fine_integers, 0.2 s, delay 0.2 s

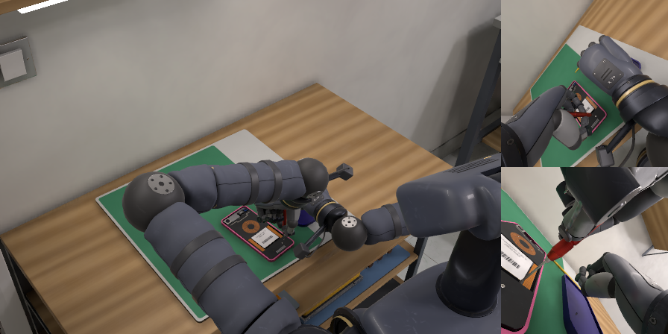R 608 -21 835, 77 -5 -64, 62 31 72, 0, tips 35 65 102, 21 42 64, 5 40 64, -10 38 59, -22 38 55. L 479 55 855, -18 6 -98, -98 -13 17, 0, tips 18 -37 106, 19 -56 108, 7 -45 62, -10 -43 56, -22 -42 51. Base. Camera -283 470 1796, 69 -31 -66, -39 -92 2
60832,-2127,83524,13961,18732,6049,0,3479,6516,10190,2069,4173,6394,536,4004,6423,-986,3797,5900,-2212,3779,5485,47892,5499,85542,22895,-20236,-2641,0,1759,-3727,10639,1856,-5636,10758,680,-4486,6218,-991,-4286,5640,-2163,-4153,5129,0,0,0

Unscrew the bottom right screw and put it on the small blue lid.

60836,-2120,83520,13962,18728,6043,0,3431,6546,10167,2059,4167,6455,538,3973,6426,-988,3801,5892,-2180,3737,5499,48253,5527,85480,13574,-28138,-2850,0,1841,-4460,10249,1979,-5009,10387,686,-4473,6218,-1003,-4293,5654,-2131,-4157,5136,-2,-2,0
